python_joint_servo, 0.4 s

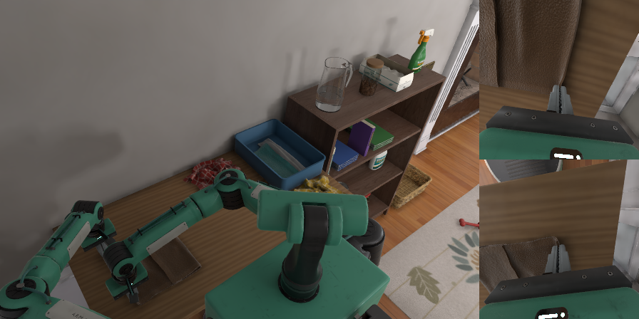R joints 81 -11 -101 76 84 -81 89, 488 203 31, 0 -4 -100, 0 100 -4, 2. L joints 85 31 -103 74 92 -72 -137, 698 205 30, 0 -4 -100, 0 100 -4, 2. Torso joints 657. Base. Camera -177 371 1158, 57 -49 -66, -62 -78 4
right.servo_j([1.422, -0.195, -1.765, 1.326, 1.461, -1.415, 1.549])
right.gripper.move(0.002)
left.servo_j([1.490, 0.546, -1.801, 1.295, 1.605, -1.260, -2.398])
left.gripper.move(0.002)
torso.move(0.657)
base.move(0.000, 0.000, 0.000)

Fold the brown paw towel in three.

right.servo_j([1.468, -0.104, -1.711, 1.456, 1.480, -1.437, 1.569])
right.gripper.move(0.000)
left.servo_j([1.544, 0.499, -1.784, 1.309, 1.609, -1.343, -2.337])
left.gripper.move(0.000)
